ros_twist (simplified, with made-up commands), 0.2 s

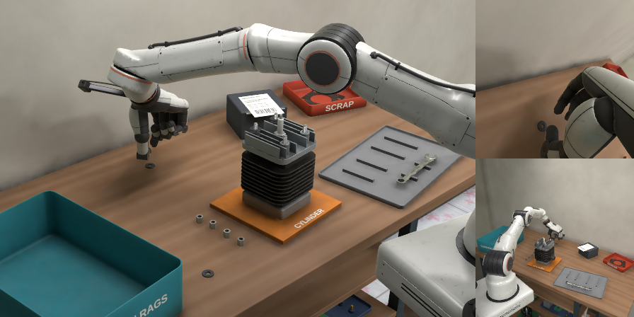R 780 343 39, 1 -1 -100, 71 -71 2, 12, tips 24 43 155, 25 91 157, 9 62 105, -14 57 93, -30 55 84. Base. Camera -661 964 904, 75 -44 -49, -49 -87 2

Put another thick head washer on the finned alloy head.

twist: {linear: {x: 0.001, y: 0.003, z: -0.037}, angular: {x: 0.00, y: 0.00, z: 0.00}}
gripper: {position: 0.012}
thumb: {thumb_x: 0.000, thumb_y: 0.000, thumb_z: 0.000}
index: {index_x: 0.000, index_y: 0.000, index_z: 0.000}
middle: {middle_x: 0.000, middle_y: 0.000, middle_z: 0.000}
ring: {ring_x: 0.000, ring_y: 0.000, ring_z: 0.000}
little: {little_x: 0.000, little_y: 0.000, little_z: 0.000}
cmd_vel: {linear: {x: 0.000, y: 0.000}, angular: {z: 0.00}}
